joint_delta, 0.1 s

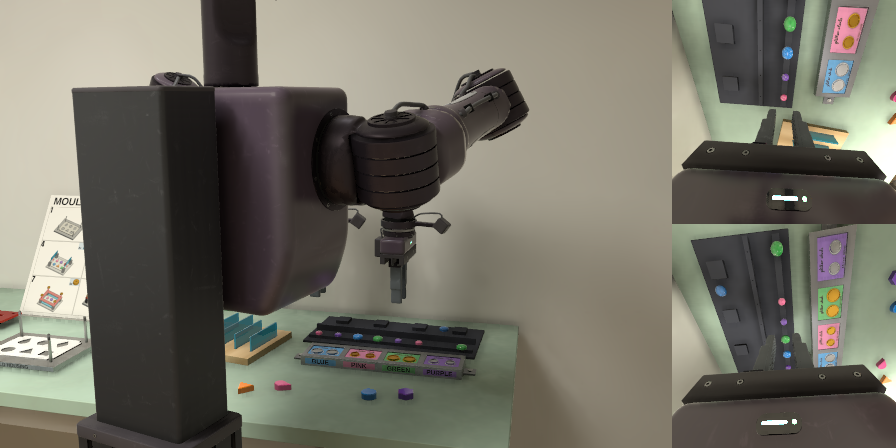R joints 104 9 -116 78 -69 18 60, 532 -30 111, 0 0 -100, -98 -17 0, 24. L joints 108 28 -120 96 -68 14 76, 502 136 110, 0 0 -100, -98 -17 0, 23. Torso joints 719. Base. Camera -696 -564 497, 86 47 -18, 48 -88 -1

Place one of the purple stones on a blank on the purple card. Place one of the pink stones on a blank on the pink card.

R472494490486518482496500 L471493492486518479496500 B500500500
